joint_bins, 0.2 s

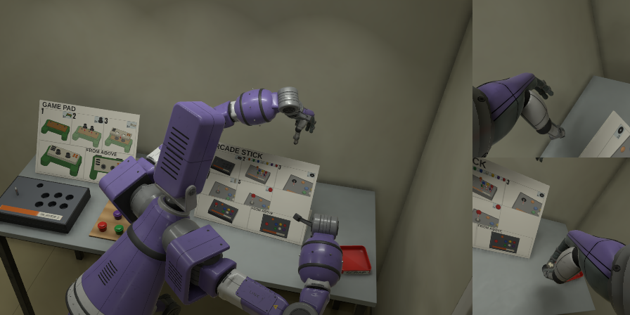R joints 119 79 -67 119 -87 66 -154, 486 -247 170, -7 20 -98, 94 33 0, 1, tips 16 34 124, 16 55 125, 7 45 63, -10 43 56. L joints 147 9 -80 53 67 -93 55, 683 46 325, 2 0 -100, -97 -26 -2, 74, tips 15 -2 124, 24 -91 126, 6 -91 125, -10 -40 66. Torso joints 292. Base. Camera -409 -927 1400, 49 60 -64, 79 -61 4

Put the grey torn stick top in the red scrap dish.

128 128 128 129 128 128 129 0 128 128 128 128 128 128 128 128 128 128 128 128 128 129 128 130 128 128 129 198 128 128 128 128 128 128 128 128 128 128 128 128 128 143 118 119
